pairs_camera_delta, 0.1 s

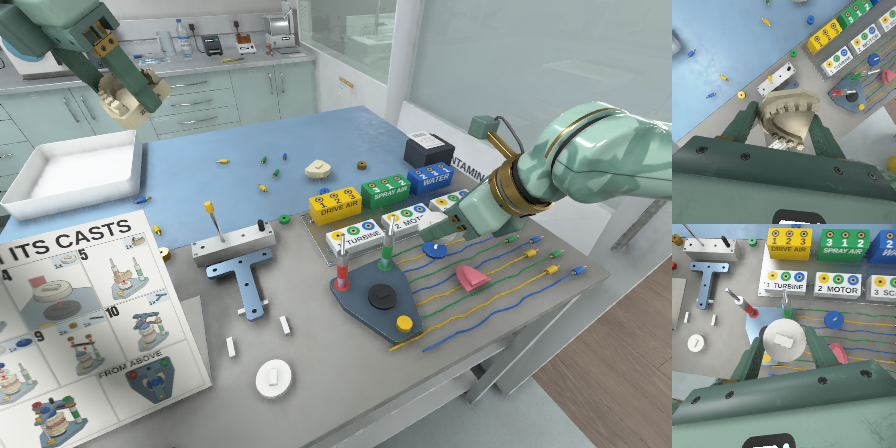R 164 -1 451, -36 31 88, 74 -49 47, 57. L -262 -162 359, 16 46 87, 90 29 -31, 70. Base. Head 0 42. Camera 516, 0 -74 -67

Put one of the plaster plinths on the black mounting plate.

R: position x=-27 y=+38 z=+29 rotation rx=-3.3 ry=-2.9 rz=-6.1 grip=-10 | L: position x=+0 y=+0 z=+0 rotation rx=+0.0 ry=+0.1 rz=+0.0 grip=-10 | base forward=+0 left=+0 turn_left=+0.0 | head pan=+0.1 tilt=+0.1
